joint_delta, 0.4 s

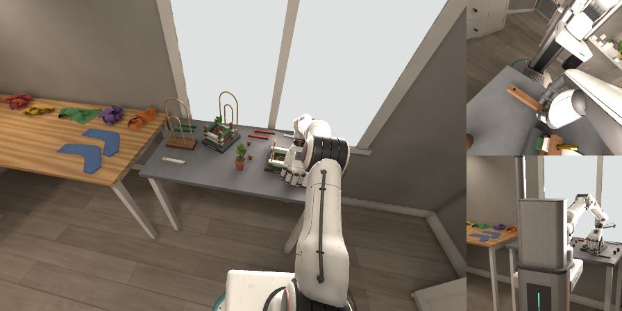R joints 11 61 58 -41 122 139, 618 -130 27, -1 0 -100, -97 23 1, 12, tips 22 50 176, 30 84 178, 6 84 178, -18 78 173, -39 81 155. Torso joints 502. Base. Camera 24 159 791, 71 3 -70, 4 -100 0

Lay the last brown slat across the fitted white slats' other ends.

R455453490371584327488t501521493i499488496m500493497r500500500l500500500 B500500500
